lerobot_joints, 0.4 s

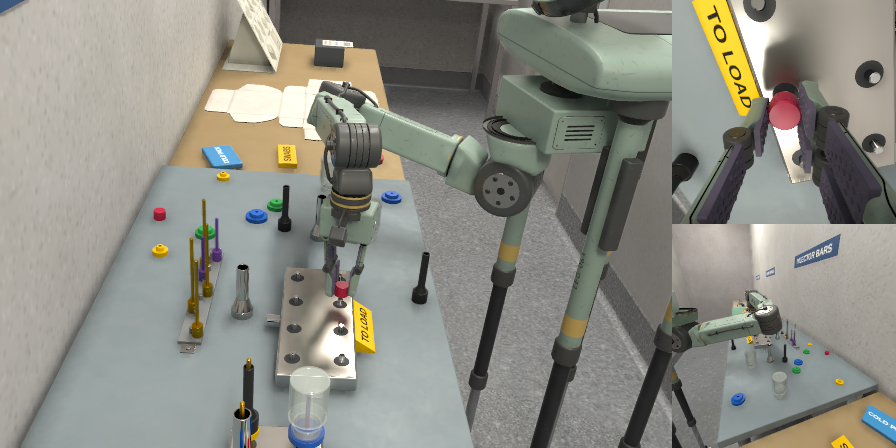R joints 41 100 -72 123 108 -99 -156, 581 146 69, 0 1 -100, 88 -48 0, 22. Torso joints 605. Base. Camera 883 1099 715, -25 -85 -47, -97 24 7
{"j1.pos": 40.7, "j2.pos": 100.1, "j3.pos": -72.3, "j4.pos": 122.5, "j5.pos": 108.1, "j6.pos": -98.8, "j7.pos": -156.3, "grip.pos": 18, "t1.pos": 605.3, "forward.pos": 0.0, "left.pos": 0.0, "turn_left.pos": 0.0}

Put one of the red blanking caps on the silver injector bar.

{"j1.pos": 40.3, "j2.pos": 98.5, "j3.pos": -72.3, "j4.pos": 122.6, "j5.pos": 106.9, "j6.pos": -99.6, "j7.pos": -167.1, "grip.pos": 0, "t1.pos": 606.5, "forward.pos": 0.0, "left.pos": 0.0, "turn_left.pos": 0.0}
